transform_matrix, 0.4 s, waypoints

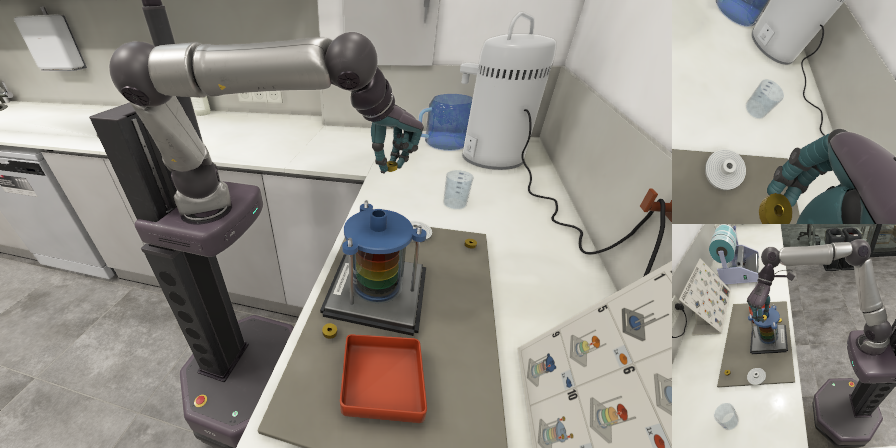R 575 -3 273, 1 2 -100, 50 87 2, 21, tips 15 27 124, 24 63 126, 6 63 125, -10 43 56, -22 42 51. Base. Camera 689 -626 567, -29 76 -57, 94 33 -5
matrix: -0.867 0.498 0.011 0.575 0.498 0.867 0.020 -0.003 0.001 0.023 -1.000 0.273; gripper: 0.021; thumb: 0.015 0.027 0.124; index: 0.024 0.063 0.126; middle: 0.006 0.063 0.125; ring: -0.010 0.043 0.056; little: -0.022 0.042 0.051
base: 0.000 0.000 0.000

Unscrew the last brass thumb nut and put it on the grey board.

matrix: -0.822 0.569 0.017 0.655 0.570 0.822 0.022 0.073 -0.001 0.028 -1.000 0.242; gripper: 0.006; thumb: 0.016 0.040 0.121; index: 0.023 0.056 0.124; middle: 0.006 0.057 0.123; ring: -0.011 0.044 0.056
